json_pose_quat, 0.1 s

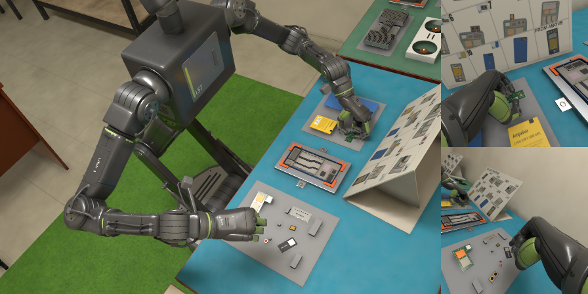R 428 -283 127, 16 46 -87, 82 43 38, 0, tips 21 44 81, 17 48 125, 6 44 74, -10 40 66, -22 38 60. L 489 163 -1, 0 -40 -92, -100 0 0, 8, tips 18 -31 106, 18 -62 108, 6 -44 69, -10 -40 61, -21 -40 55. Base. Camera 750 -620 1010, -47 43 -77, 81 56 -18
{"right": {"position": [0.428, -0.283, 0.127], "rotation": [0.046, -0.470, -0.846, -0.249], "gripper": 0.000, "thumb": [0.021, 0.044, 0.081], "index": [0.017, 0.048, 0.125], "middle": [0.006, 0.044, 0.074], "ring": [-0.010, 0.040, 0.066], "little": [-0.022, 0.038, 0.060]}, "left": {"position": [0.489, 0.163, -0.001], "rotation": [0.143, 0.692, -0.692, 0.145], "gripper": 0.008, "thumb": [0.018, -0.031, 0.106], "index": [0.018, -0.062, 0.108], "middle": [0.006, -0.044, 0.069], "ring": [-0.010, -0.040, 0.061], "little": [-0.021, -0.040, 0.055]}, "base": [0.000, 0.000, 0.000]}

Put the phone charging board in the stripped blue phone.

{"right": {"position": [0.427, -0.274, 0.124], "rotation": [0.046, -0.472, -0.845, -0.249], "thumb": [0.022, 0.045, 0.080], "middle": [0.006, 0.043, 0.075]}, "left": {"rotation": [0.145, 0.692, -0.692, 0.143], "gripper": 0.000, "thumb": [0.018, -0.034, 0.105], "index": [0.019, -0.057, 0.106], "middle": [0.006, -0.044, 0.067], "ring": [-0.010, -0.040, 0.059], "little": [-0.021, -0.040, 0.054]}}
